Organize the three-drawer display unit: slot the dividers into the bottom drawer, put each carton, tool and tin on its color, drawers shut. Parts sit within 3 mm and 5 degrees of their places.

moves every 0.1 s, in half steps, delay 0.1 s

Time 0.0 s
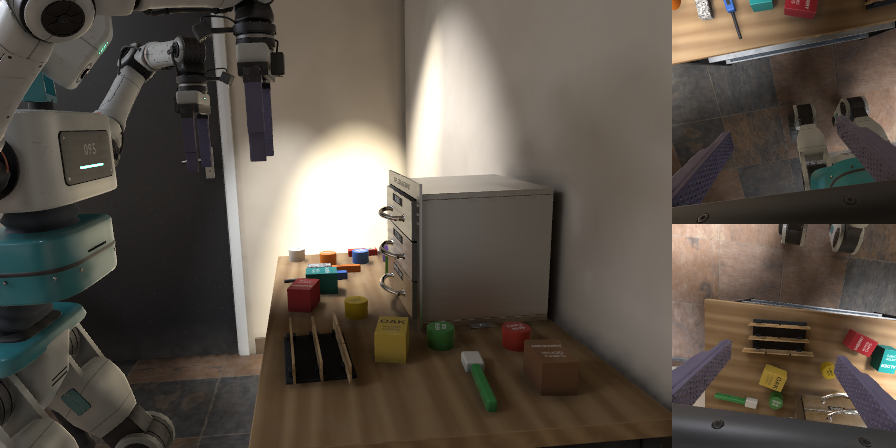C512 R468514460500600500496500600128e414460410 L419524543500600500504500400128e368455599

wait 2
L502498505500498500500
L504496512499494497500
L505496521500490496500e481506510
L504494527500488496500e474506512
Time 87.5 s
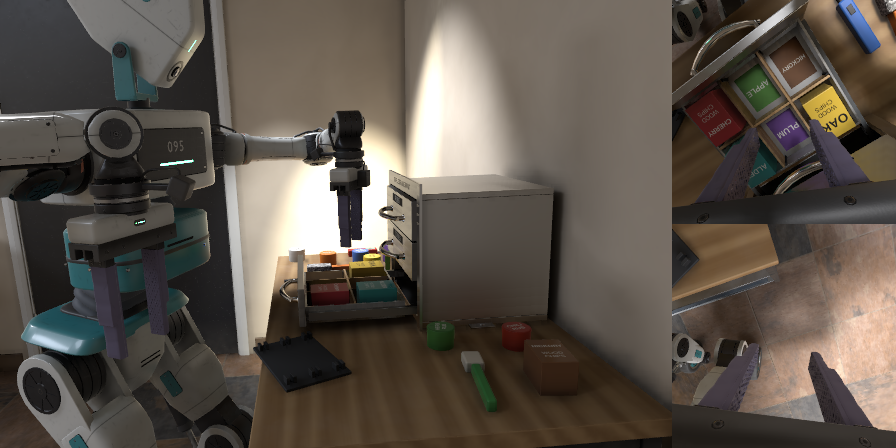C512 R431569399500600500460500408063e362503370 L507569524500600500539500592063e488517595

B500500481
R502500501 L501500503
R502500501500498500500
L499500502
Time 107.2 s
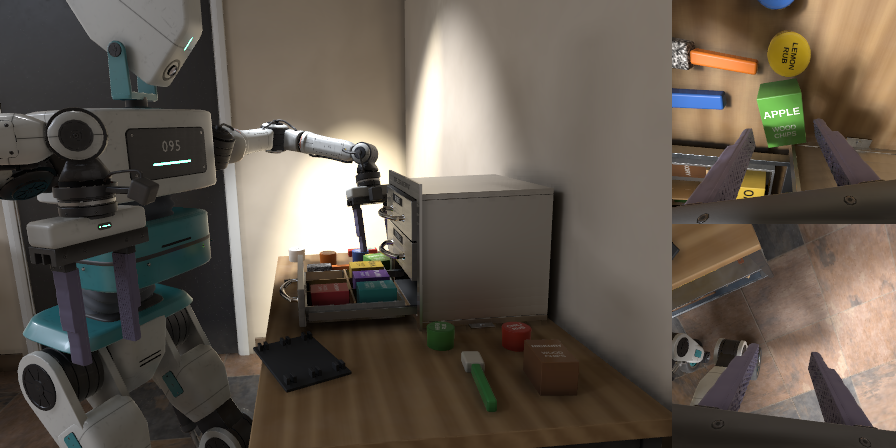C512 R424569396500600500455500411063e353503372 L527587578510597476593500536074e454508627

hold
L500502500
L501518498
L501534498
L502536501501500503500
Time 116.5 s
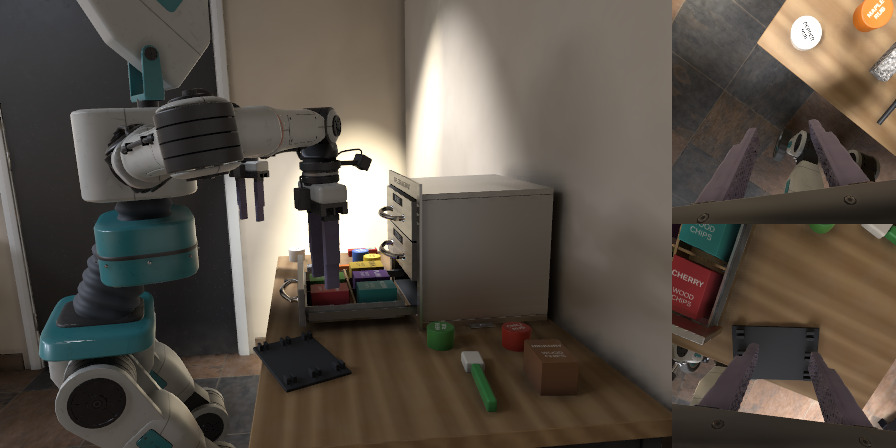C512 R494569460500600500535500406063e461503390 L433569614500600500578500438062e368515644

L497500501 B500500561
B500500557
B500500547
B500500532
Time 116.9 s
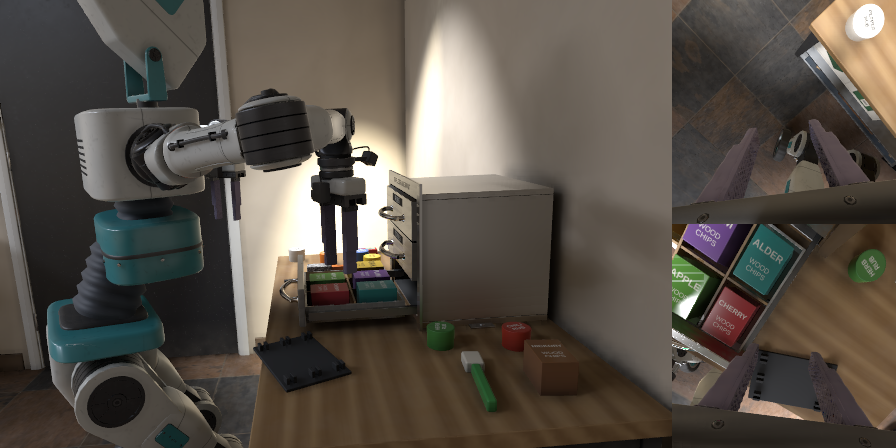C512 R500569480500600500551500414063e481503405 L413569620500600499588500452062e344515639

B500500514
R499500497 L503500499
hold
hold
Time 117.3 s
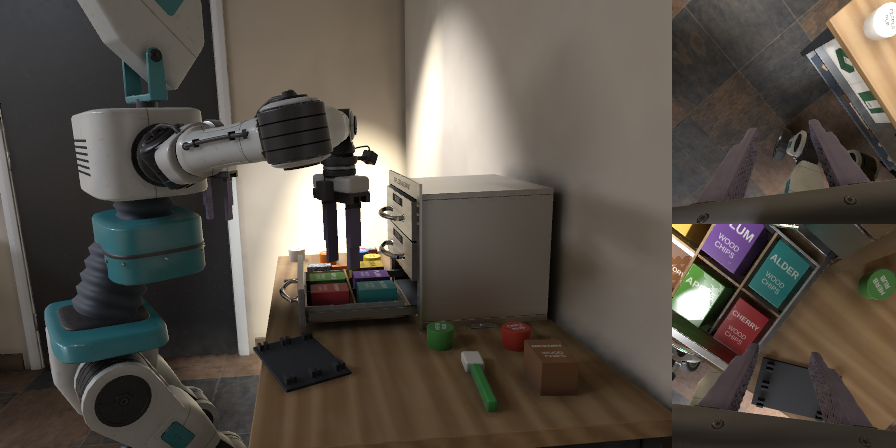C512 R501569484500600500555500416063e487503410 L409569621500600499590500456062e336515636

hold
R520504486499482497535
R546508470498460493500
R572514453499438491500
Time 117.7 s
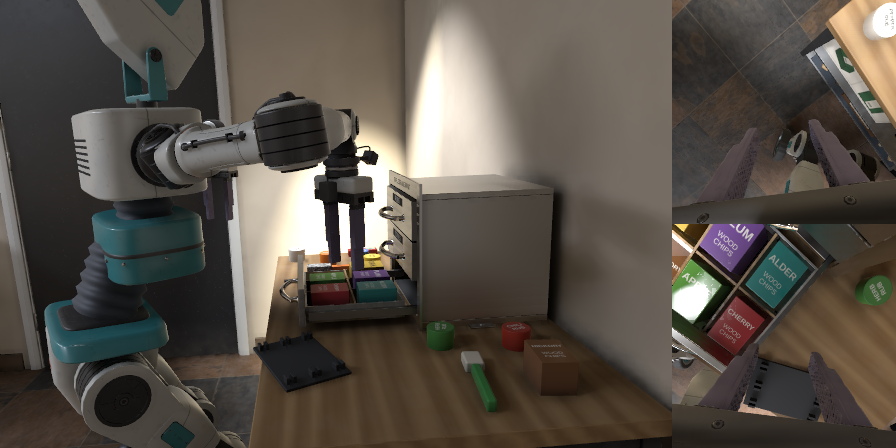C512 R504569482502600500562499422063e486504409 L409569621500600499590500456062e337515636

R590516438496420488500
R599518433493410484500
R603520432491408484500
R603520432487408484500
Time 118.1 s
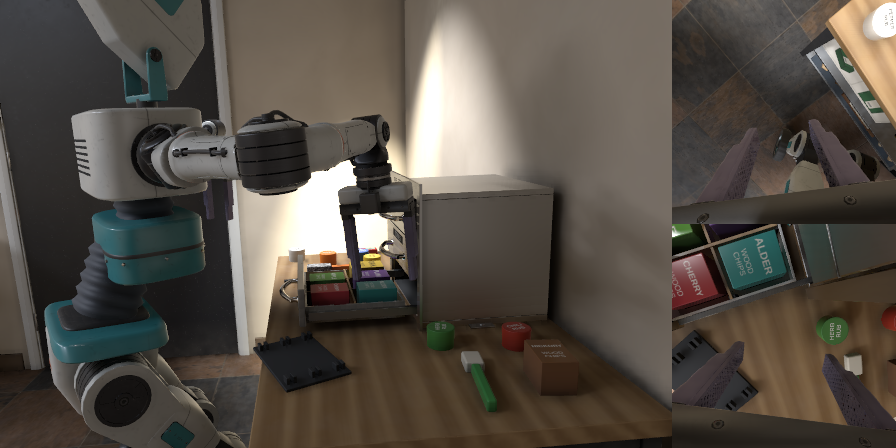C512 R523573469511599501595490471098e480510404 L409569621500600499590500456062e337515636

R603520432485410484500
R605520433482410485500
R606520431479410483500
R607520434476410484500
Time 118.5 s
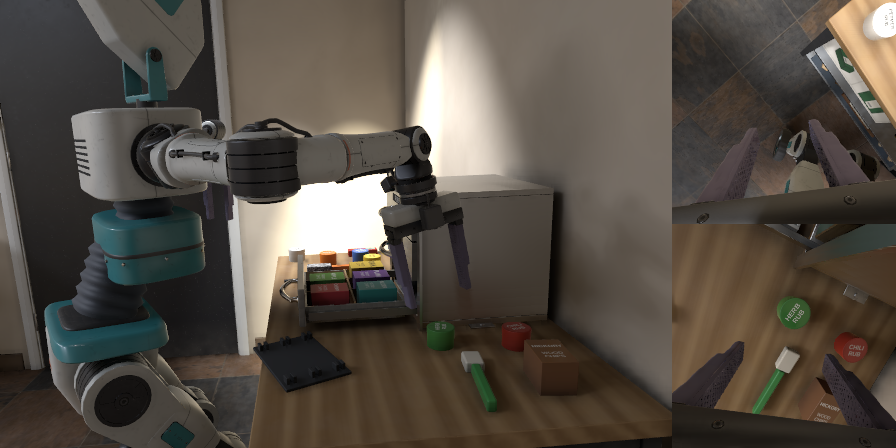C512 R546578454521598500590481538098e477512401 L409569621500600499590500456062e337515636

R606522436473410486500
R605524438473412486500
R600522440473418487500
R587518448475430488500
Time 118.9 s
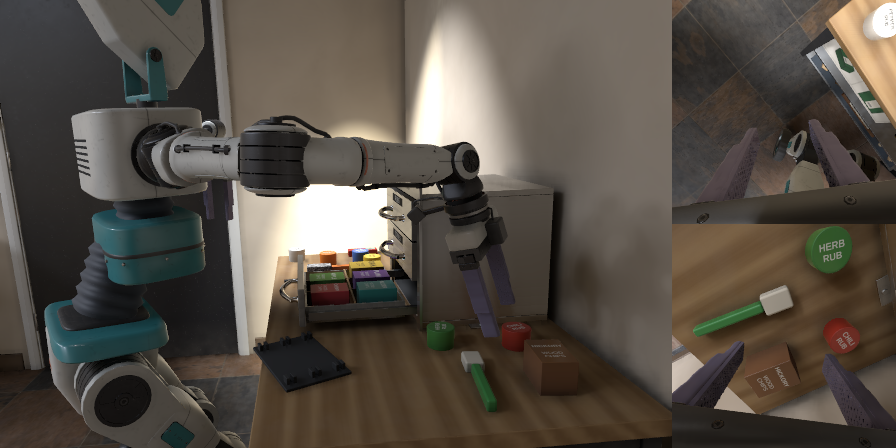C512 R568583439530595499545486588098e480511404 L409569621500600499590500456062e337515636

R571516459476442489500
R551512473484458492500e518490520
R532508484490474494500
R516502493495488496500
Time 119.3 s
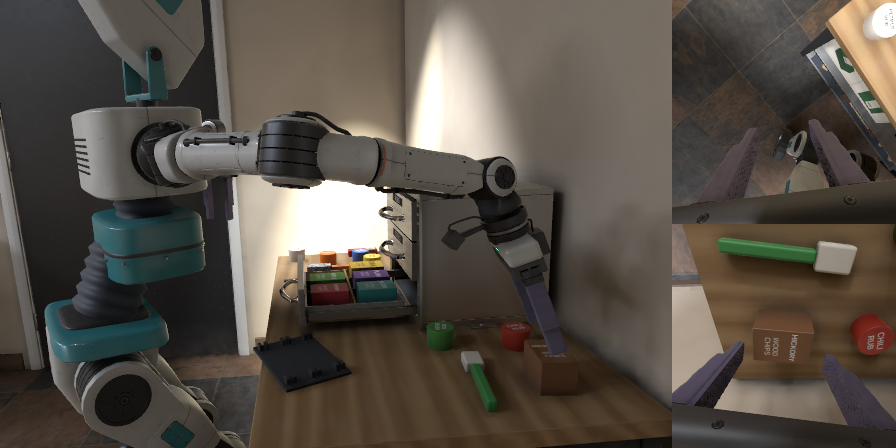C512 R581586431536593499508498600098e486509409 L409569621500600500590500456062e337515636

hold
hold
hold
R502518501
R501536503
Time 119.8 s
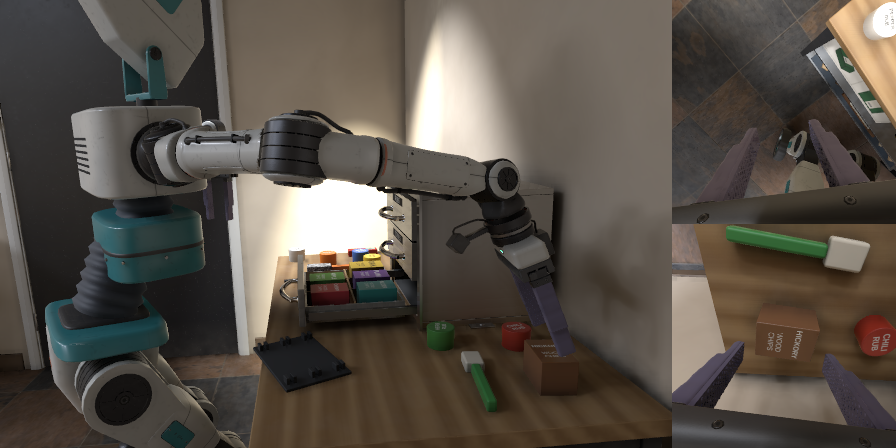C512 R582586430537593498505500600098e486509410 L409569621500600499590500456062e337515636

R499540502
R499532502500498500478
R500518500
R500506500
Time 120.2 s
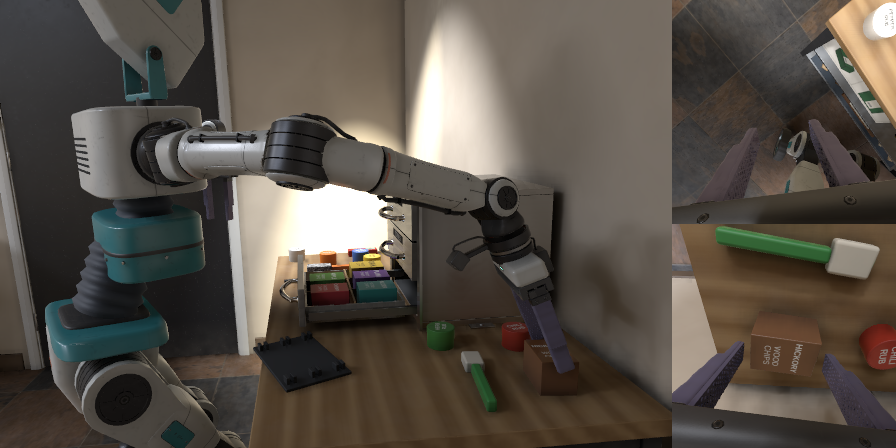C512 R582594431537593499505500600098e488510411 L409569621500600499590500456062e337515636

R500502500
hold
hold
hold
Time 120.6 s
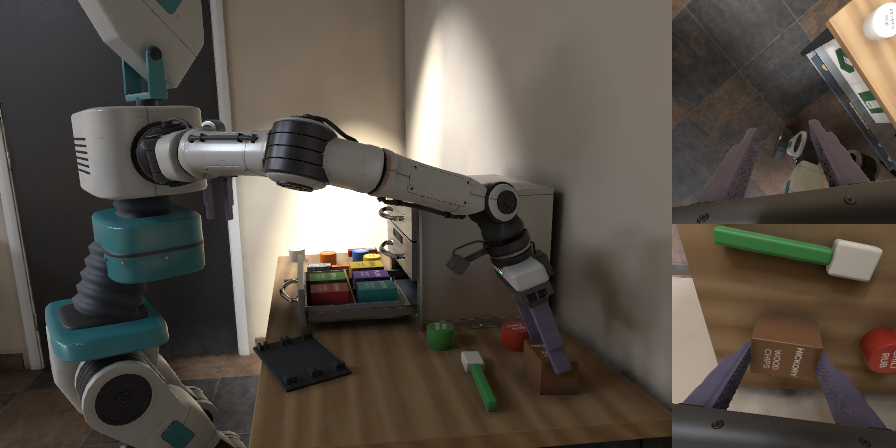C512 R582594431538593499504500600079e488510411 L409569621500600499590500456062e336515636

R500500500500502500497
R500500500500502500497
R500500500500500500500
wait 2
R497486501
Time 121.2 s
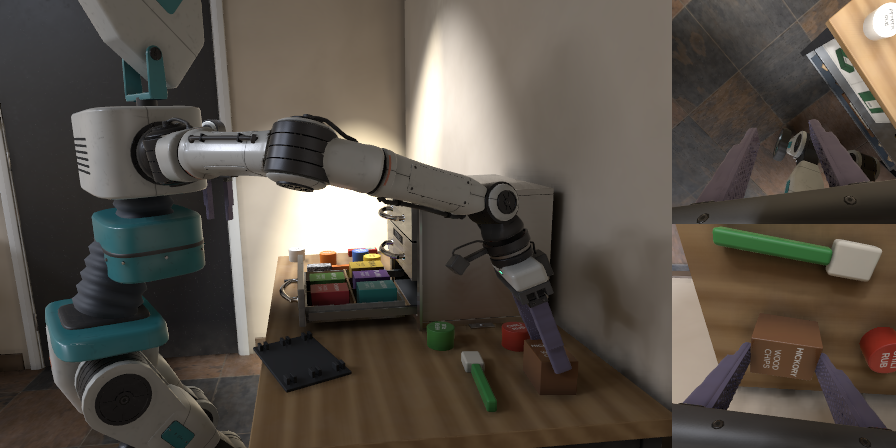C512 R582594431538593498505500600079e488510411 L409569621500600499590500456062e337515636

R490470505500502500500
R467464519504510500500
R441466535508518497500
R417464549510526495500
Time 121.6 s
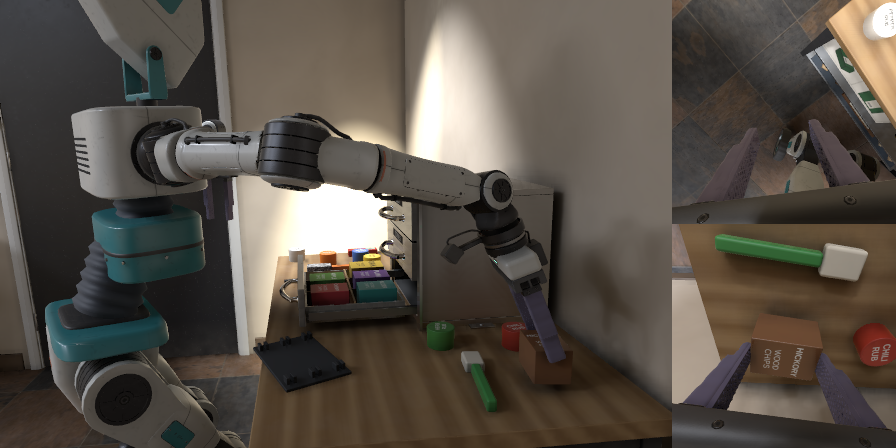C512 R579590433538593498508499600079e485510408 L409569621500600499590500456062e337515636

R400462560512532496500e444524455
R393464566512534496500e453524467
R392468570513534499500e467518479
R394470575513534501500
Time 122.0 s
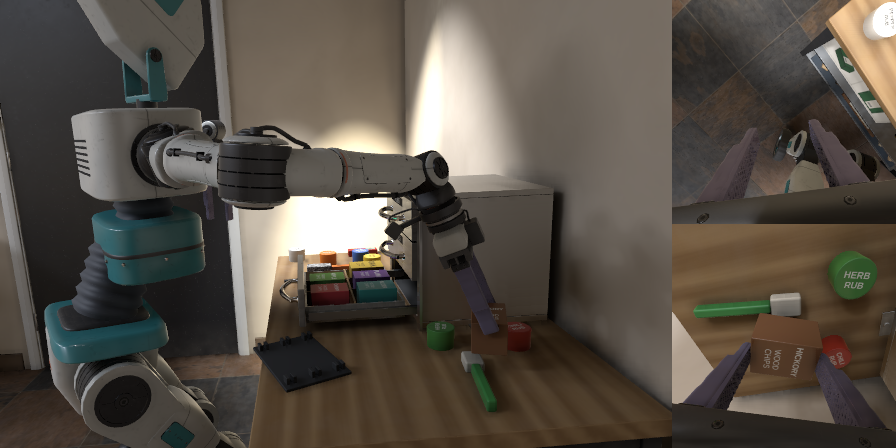C512 R559582445541591497529490595079e474514399 L409569621500600499590500456062e337516636

R395472578510534502500
R400472582509534504500
R406474588509534505500
R412476595505536508500
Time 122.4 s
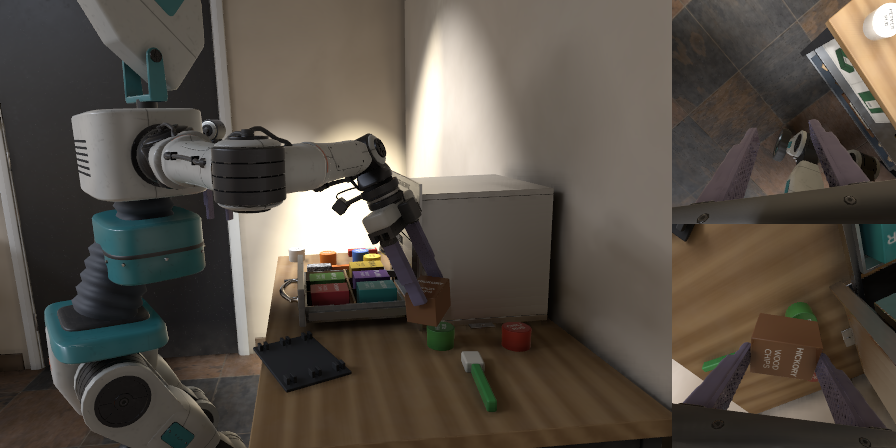C512 R537575461540591494553482583079e474514399 L409569621500600499590500456062e337515636

R415478600503536510500e590442588
R421478605500536511500e594432618
R429478608498536512500e586430638
R433484614495536513500e574442655
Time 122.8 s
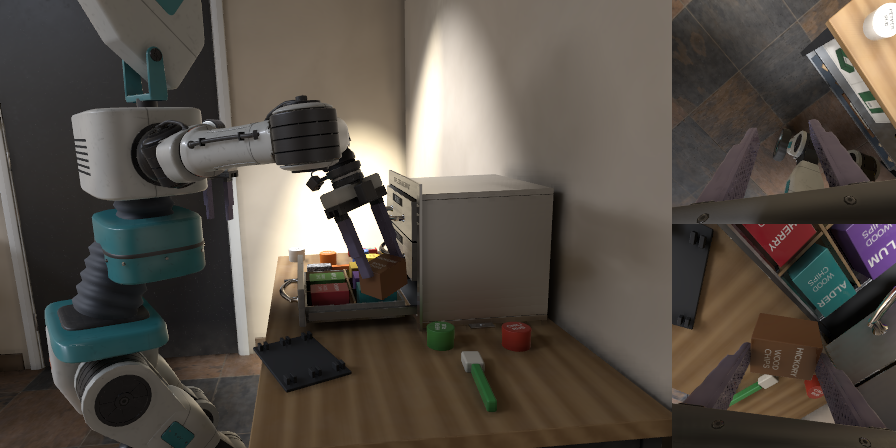C512 R519570483533593486574483565079e492503417 L409569621500600500590500456062e337515636

R436486617494536510500e555454663
R438492618494538510500e535470666
R443498620494538510500e516482658
R447510617492536510500e502496651
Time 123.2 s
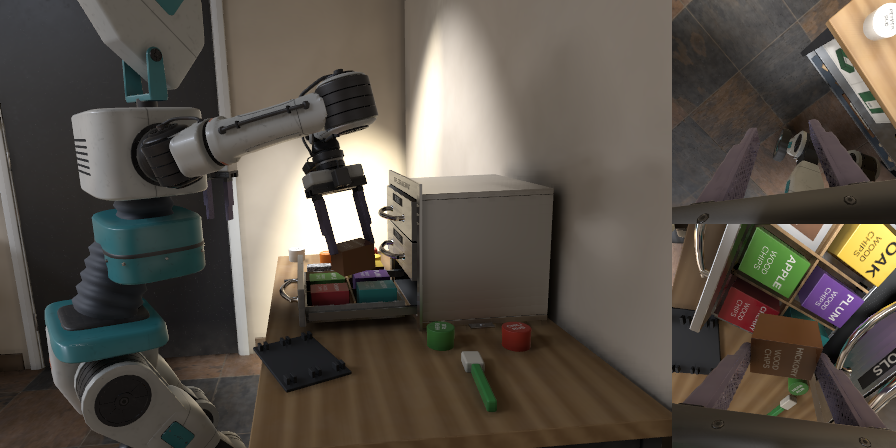C512 R505567507520594474590493543079e505492452 L409569621500600500590500456062e337515636

R451522610493534508500
R459532589494528504500
R469538570497522501500
R477542553500518500500
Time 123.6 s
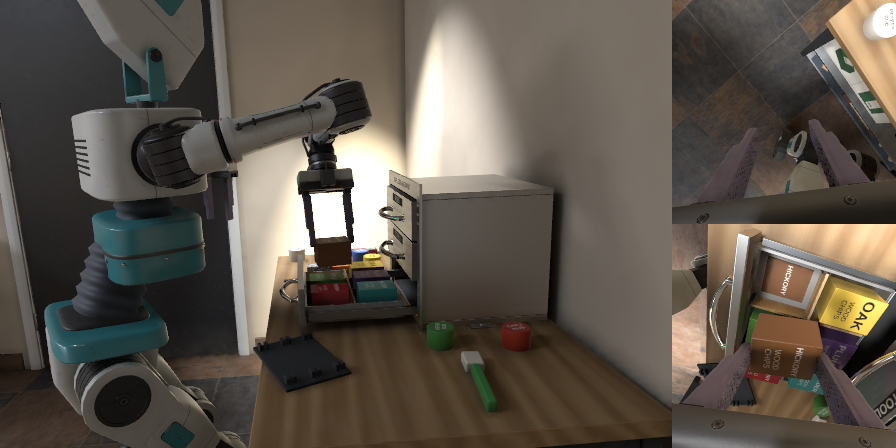C512 R495570530507593464598500519079e504494482 L409569621500600500590500456062e337515636

R484544543500516500500
R489538528500510500500
R495530513500504500500
R499516504
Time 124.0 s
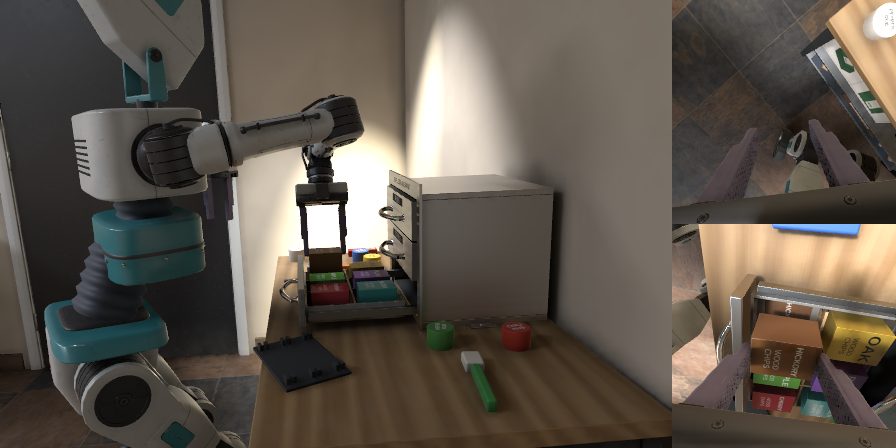C512 R491579540503592462600500508079e501500493 L409569621500600499590500456062e337515636

R499506502
hold
hold
R500514500
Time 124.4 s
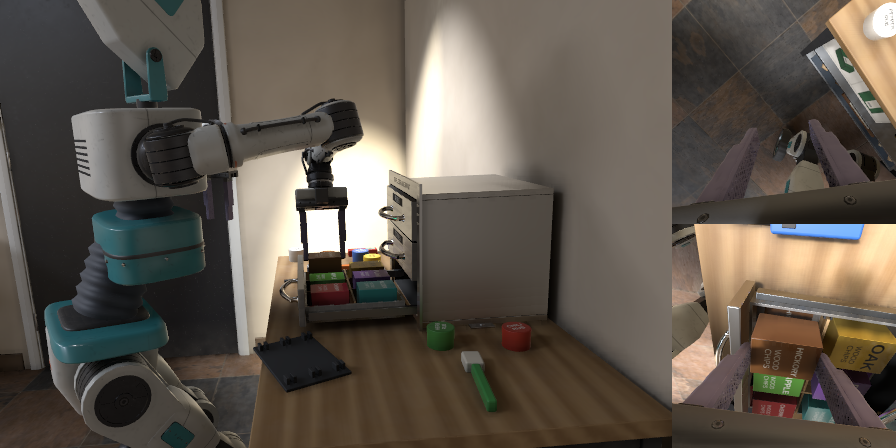C512 R490582540502593462600500507079e501501494 L409569621500600499590500456062e337515636

R500530500
R500534500
R502528501501500498505
R500518500
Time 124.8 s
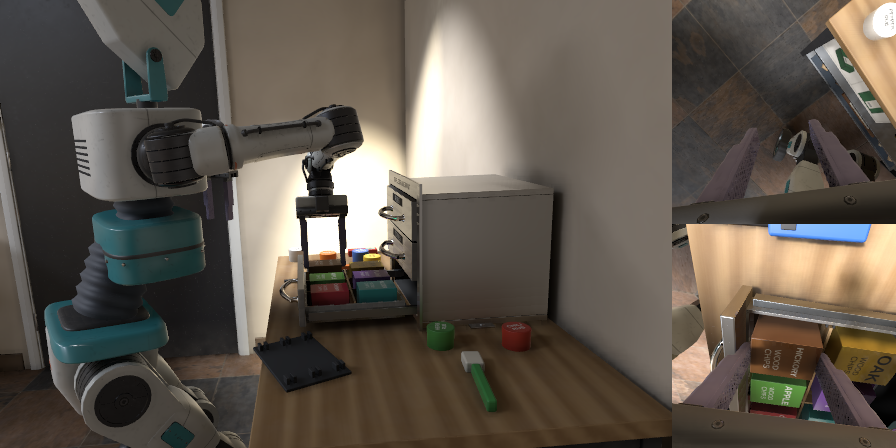C512 R490587541503593462600500507079e501504495 L409569621500600499590500456062e337515636

R500506500
hold
hold
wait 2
R500474500
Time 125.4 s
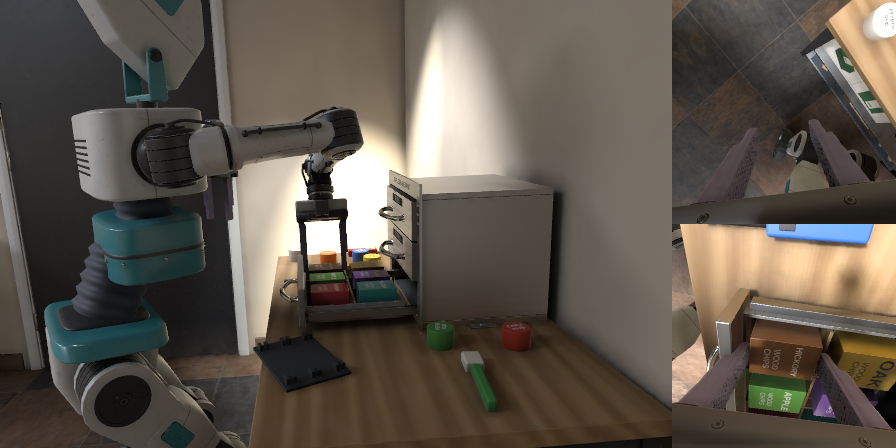C512 R491589540503593462600500507084e501505495 L409569621500600499590500456062e337515636

R500448500
R498434499
R493434495500500500460
R480450490504500500460
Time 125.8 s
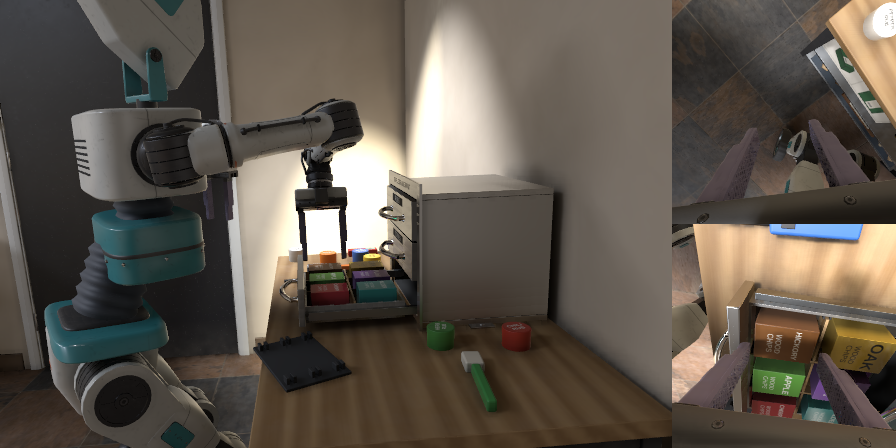C512 R490580540503593463600499507084e501500494 L409569621500600499590500456062e337515636

R467470481509500499460
R448488467513500499500e510476457
R433502457519500496460
R426514452521500495500
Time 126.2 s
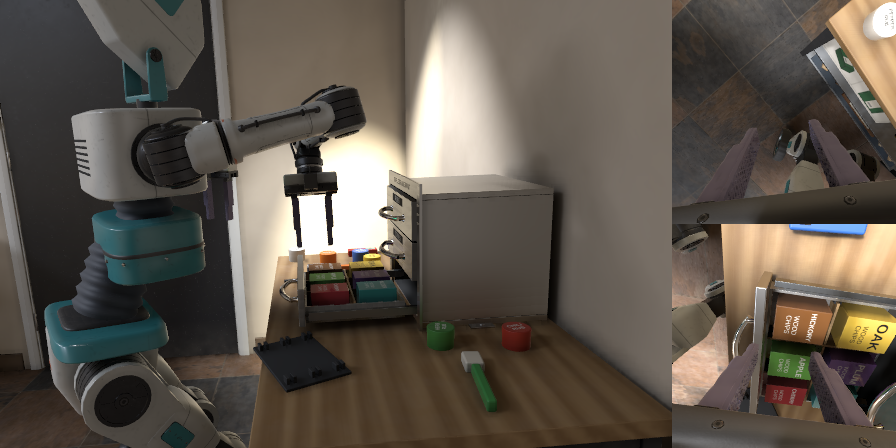C512 R483572536504595469600498508052e503494487 L409569621500600499590500456062e337515636

R431526450523500496500
R446538451524498494500
R460548455524498494500
R473556464521498495500
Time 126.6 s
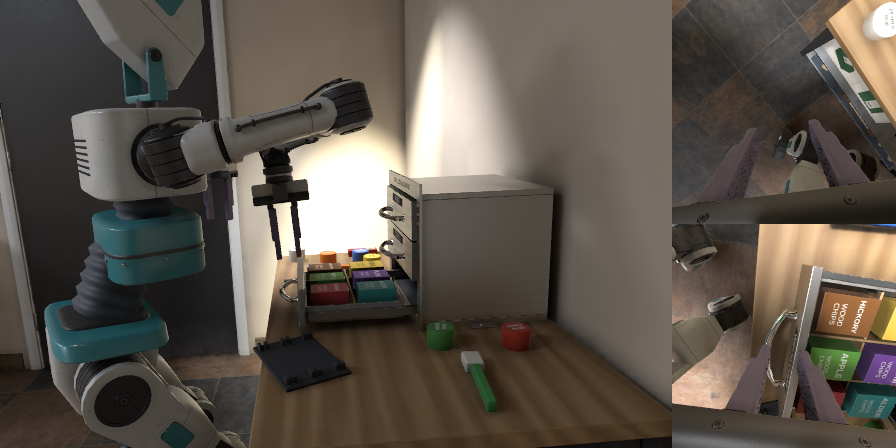C512 R469577526510599486599491507034e505494476 L409569621500600499590500456062e337515636

R487560472519500496500
R496560481511500498500
R502554490505500498500
R503540497
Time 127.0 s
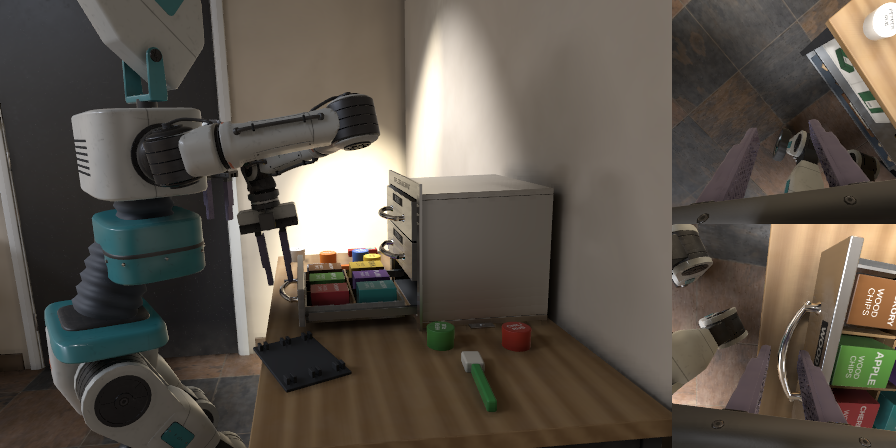C512 R465590520513599500599487506034e507501469 L409569621500600499590500456062e337515636

R504526500500500500466e501510503
R504514500
R502506501
hold
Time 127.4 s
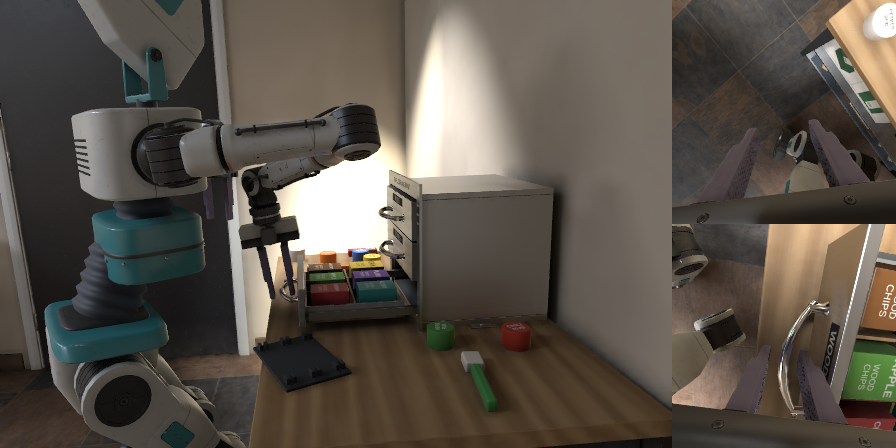C512 R466597519514599501599486506034e508505469 L409569621500600499590500456062e337515636

hold
hold
hold
hold
R523500502500500494500
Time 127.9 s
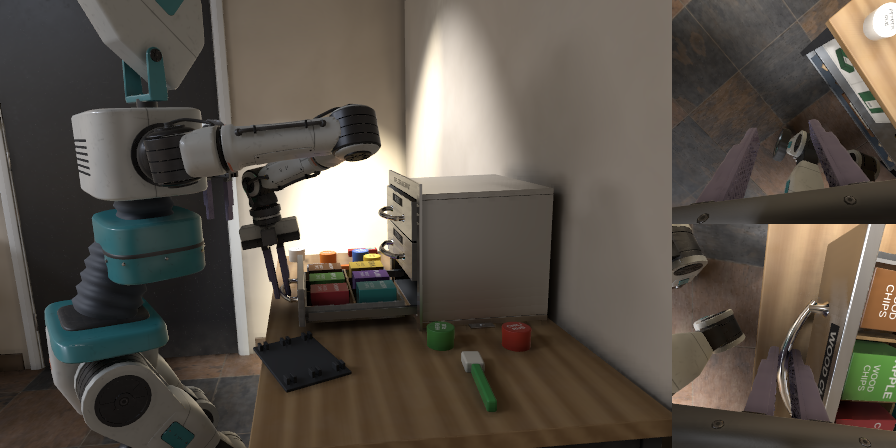C512 R466597519514599501599486506014e508505469 L409569621500600499590500456062e337515636

R548500503501498485500
R581500506502500477500
R602498509503500471500
R614498510502500467500e501484485
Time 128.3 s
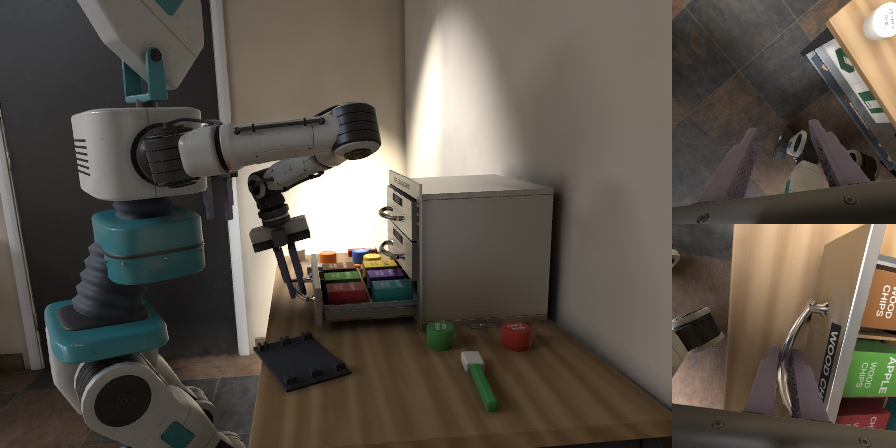C512 R478597520525597502597475506014e508504467 L409569621500600499590500456062e337515636

R619498509502500467500
R617498508502500467500
R612496509502500467500
R596496507502500473500
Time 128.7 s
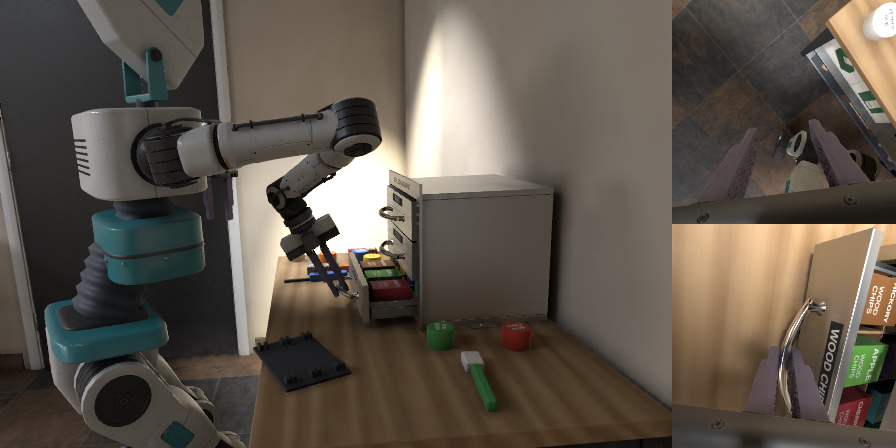C512 R503597522548588503588452506014e508502464 L409569621500600499590500456062e337515636

R577496506502500477500e499496502
R556498504502500484500e499498502
R537498504501500487500
R525498501501500492500
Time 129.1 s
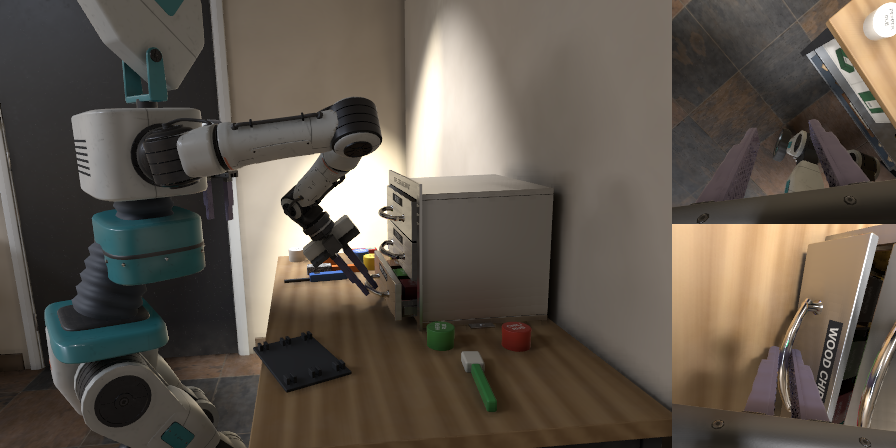C512 R519596523560580504580440505014e508502463 L409569621500600499590500456062e337515636

R519498501500500494500
R519498501500500494500
R518498503500500494500
R516498502500500494500
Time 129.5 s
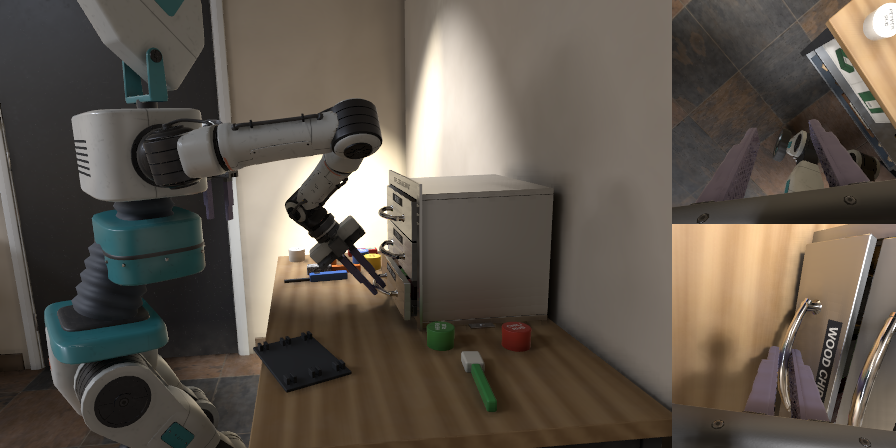C512 R523596523564577505577436505013e508503463 L409569621500600499590500456062e337516636

R510500502500500496500
R502500501
R504500500501500498521
R504500500
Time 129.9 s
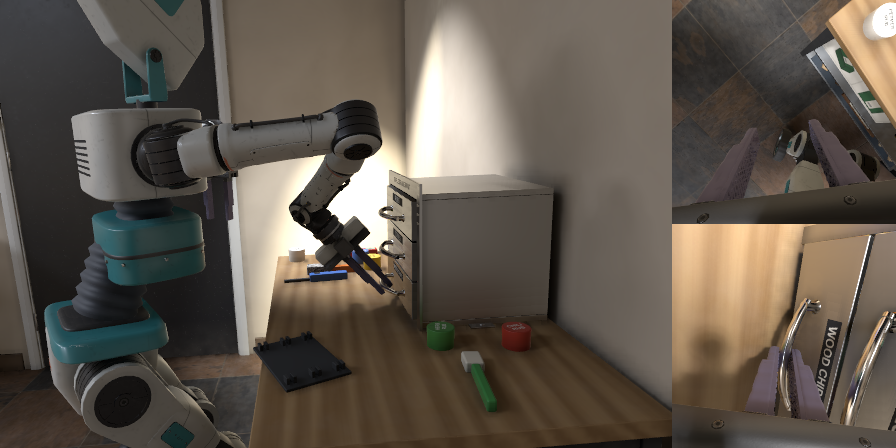C512 R527596523566575505575434505013e508504463 L409569621500600499590500456062e337516636

hold
hold
R500500500
hold
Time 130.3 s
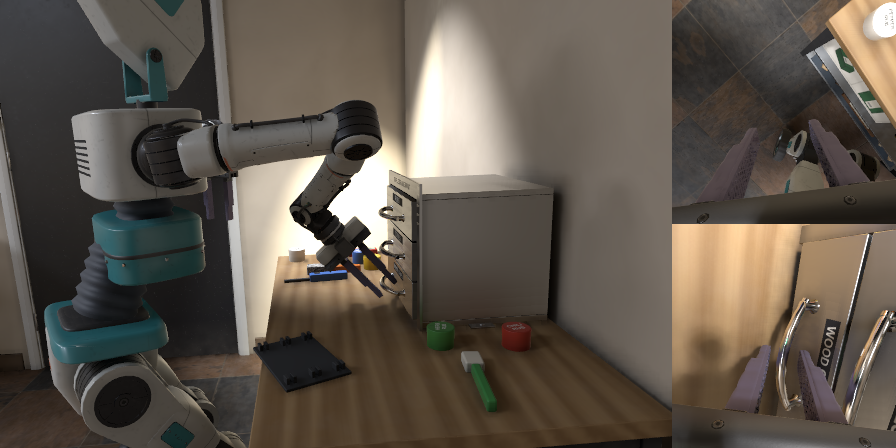C512 R527596523567574505574433505034e508504463 L409569621500600499590500456062e337516636

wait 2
R481480499
R460456498
R444436496
R439424496e493454508
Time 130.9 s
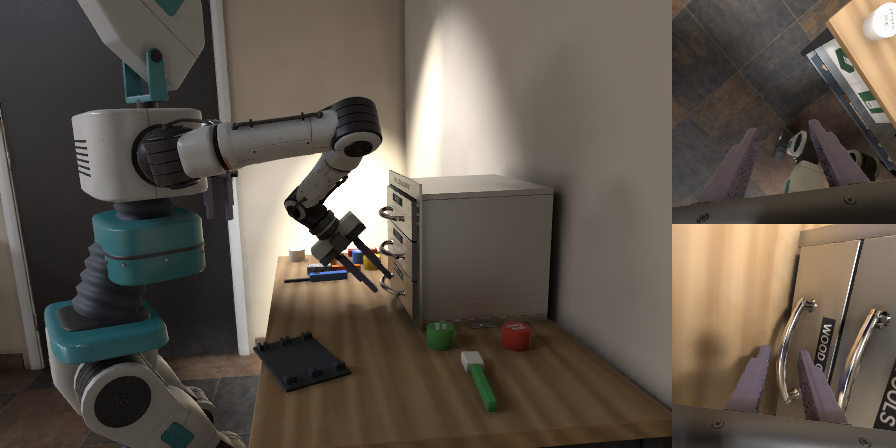C512 R523591523566575505574433505034e508502463 L409569621500600499590500456062e337516636

R458420497
R484424498
R513438501
R535456503
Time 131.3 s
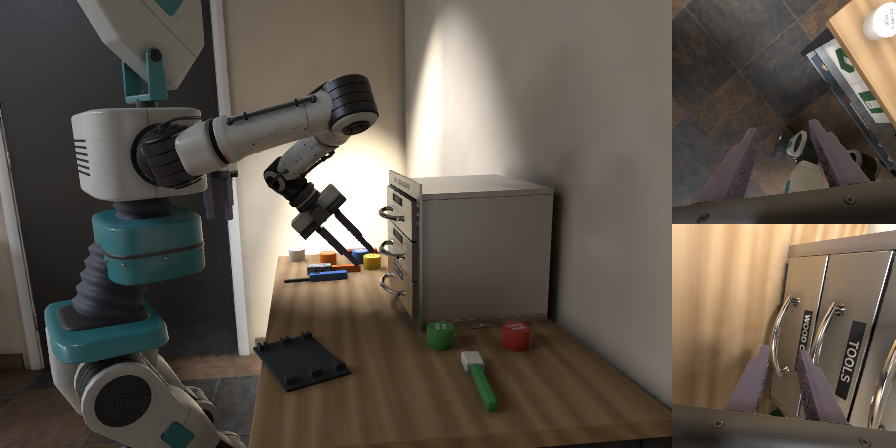C512 R514574523567574505574433505034e506492462 L409569621500600499590500456062e337515636

R550492504
R550522504498500499500
R540530502
R525524503501500498466
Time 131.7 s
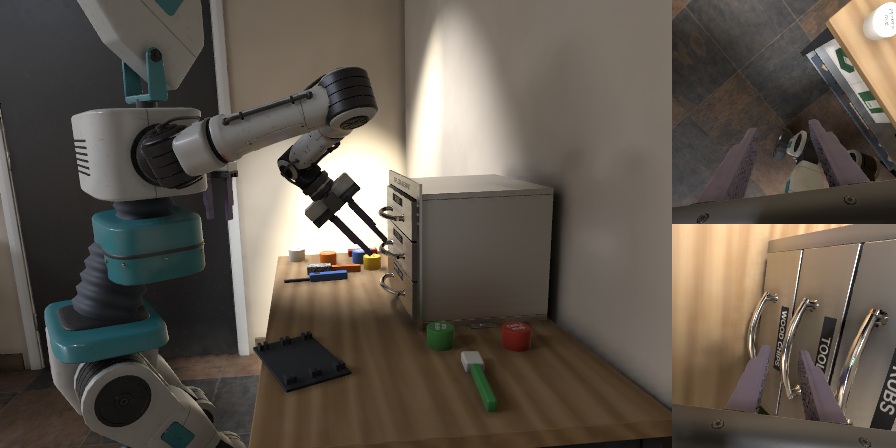C512 R523571523566575504575434505034e505491457 L409569621500600499590500456062e337515636

R513514501
hold
R500502500
hold
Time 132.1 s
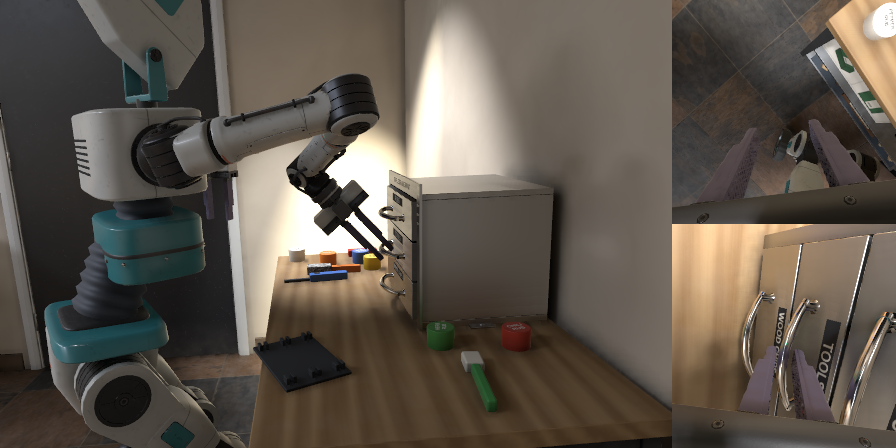C512 R527575523567574504574433505013e506493457 L409569621500600499590500456062e337515636

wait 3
R487500499499500504500
R471500497499500508500e498488499
R450500496499498515500
R423502494498498521500
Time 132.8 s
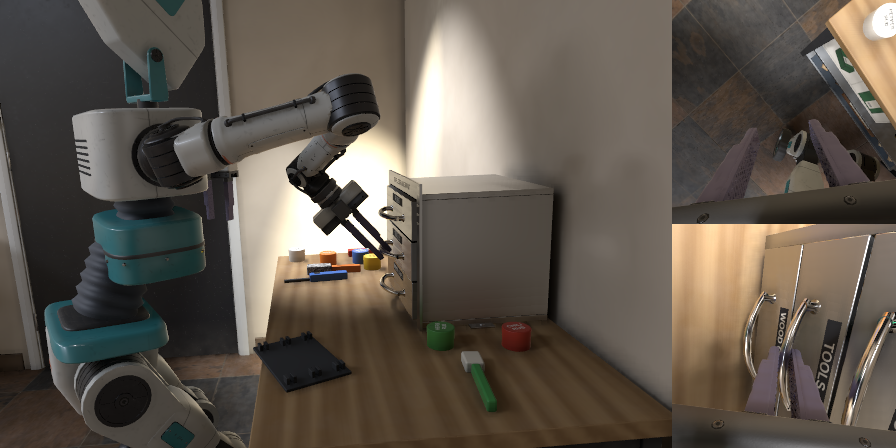C512 R526575523566575504575434504013e506493457 L409569621500600499590500456062e337515636

R391502493497498529500
R383504492497498531500
R383504492498500533500e498488512
R375504491496500537500
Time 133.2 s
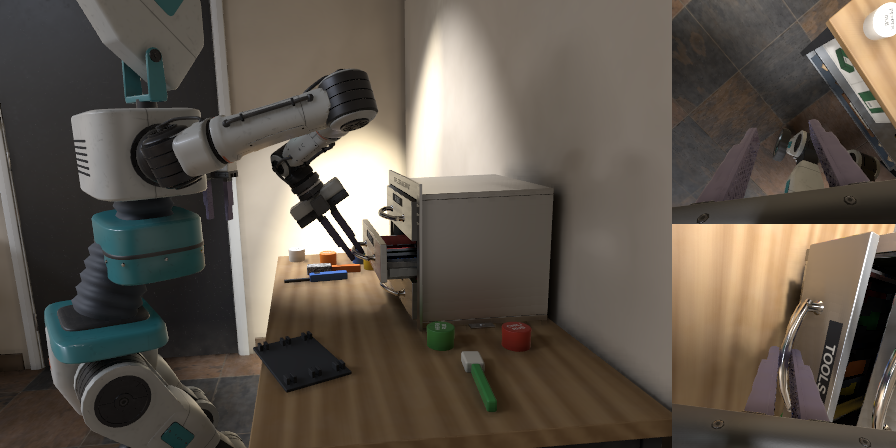C512 R507575522552585504585448505014e505491458 L409569621500600499590500456062e337515636

R375504491496498537500
R380504490497498535500
R396504492497498531500
R415504493496500526500e500500517
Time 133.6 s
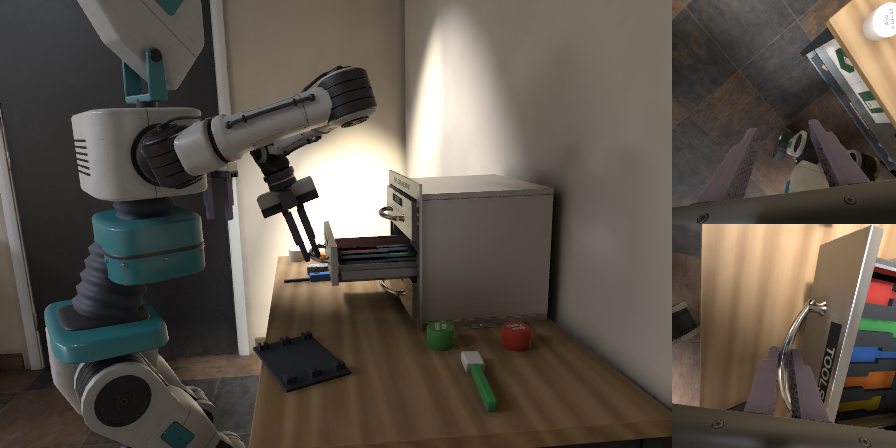C512 R481575520529596502595471506014e505490461 L409569621500600499590500456062e337515636

R438504495498500521500
R458504497499498513520
R477504500499498508500
hold
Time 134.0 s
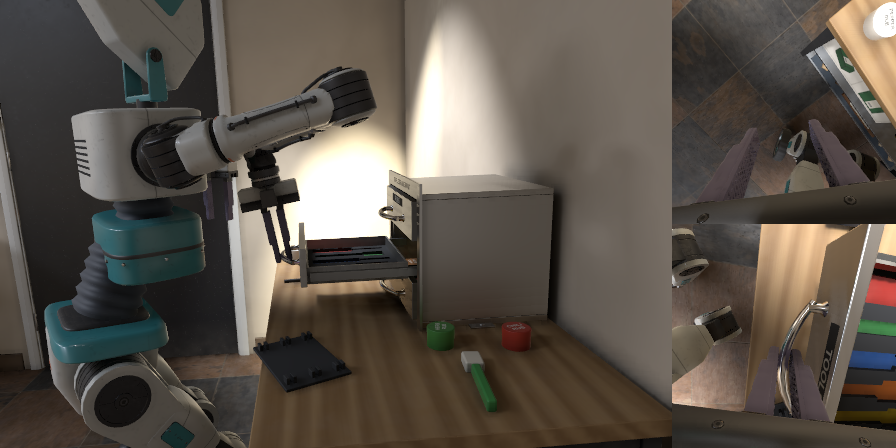C512 R467575519516599501599484507014e505490464 L409569621500600499590500456062e337515636

R498504499499500502500
hold
R502500501
hold
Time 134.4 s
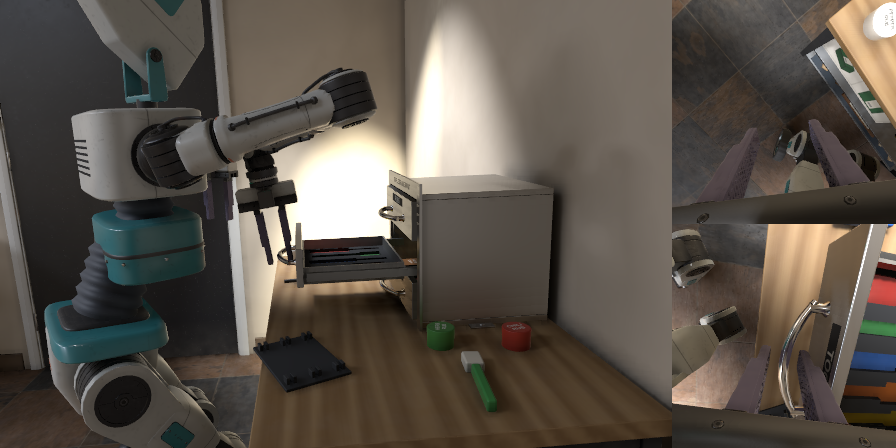C512 R466576519514599501599486507034e505490465 L409569621500600499590500456062e337515636

hold
hold
R496474500
R494448498
